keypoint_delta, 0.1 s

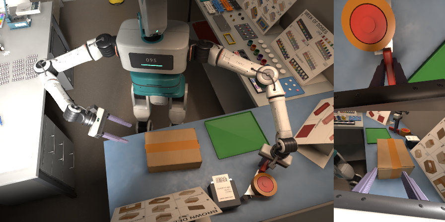R -204 904 457, 82 57 -9, -11 0 -99, 76. L 483 1069 348, 0 100 0, -86 0 52, 22. Base. Camera 1086, -1 84 54, 100 1 0

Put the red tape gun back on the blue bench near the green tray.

R500500500500500500500500500 L500495500519499489481499511 B500500500
